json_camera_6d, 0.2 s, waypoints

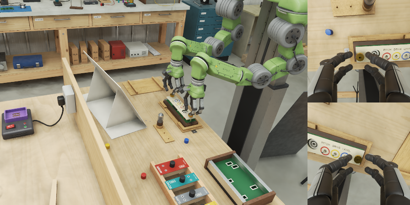R 102 -69 1476, -8 83 55, -69 -44 57, 30, tips 18 -23 147, 18 23 147, -18 23 146, -18 -23 147. L 186 37 1330, -8 83 54, -35 -54 77, 30, tips 18 23 147, 18 -23 147, -18 -23 147, -18 23 147. Base. Camera 837, 8 -84 -54
{"right": {"position": [0.102, -0.069, 1.476], "rotation": [-0.718, 0.333, -0.612, -0.692, -0.441, 0.572], "gripper": 0.030, "thumb": [0.018, -0.023, 0.147], "index": [0.018, 0.023, 0.147], "middle": [-0.018, 0.023, 0.146], "ring": [-0.018, -0.023, 0.147]}, "left": {"position": [0.186, 0.037, 1.330], "rotation": [-0.935, 0.124, -0.333, -0.346, -0.536, 0.770], "gripper": 0.030, "thumb": [0.018, 0.023, 0.147], "index": [0.018, -0.023, 0.147], "middle": [-0.018, -0.023, 0.147], "ring": [-0.018, 0.023, 0.147]}, "base": [0.000, 0.000, 0.000]}

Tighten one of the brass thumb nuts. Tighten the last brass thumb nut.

{"right": {"position": [0.105, -0.066, 1.473], "rotation": [-0.614, 0.386, -0.689, -0.785, -0.386, 0.483], "gripper": 0.030, "thumb": [0.018, -0.023, 0.147], "index": [0.018, 0.023, 0.147], "middle": [-0.018, 0.023, 0.146], "ring": [-0.018, -0.023, 0.147]}, "left": {"position": [0.186, 0.037, 1.330], "rotation": [-0.935, 0.124, -0.333, -0.346, -0.536, 0.770], "gripper": 0.030, "thumb": [0.018, 0.023, 0.147], "index": [0.018, -0.023, 0.147], "middle": [-0.018, -0.024, 0.147], "ring": [-0.018, 0.023, 0.147]}, "base": [0.000, 0.000, 0.000]}
